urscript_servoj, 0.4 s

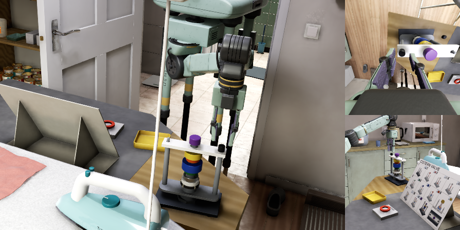R joints -62 109 78 45 -96 -112 -3, 727 398 241, 0 0 -100, 30 -95 0, 35. Torso joints 585. Camera 1670 732 760, -80 -42 -43, -50 86 8
servoj([-1.0897, 1.9100, 1.3681, 0.7860, -1.6808, -1.9484, -0.0541])
rq_move(181)
set_torso([0.585])

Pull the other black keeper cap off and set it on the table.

servoj([-1.1276, 1.8634, 1.3589, 0.8713, -1.6695, -1.9164, -0.0954])
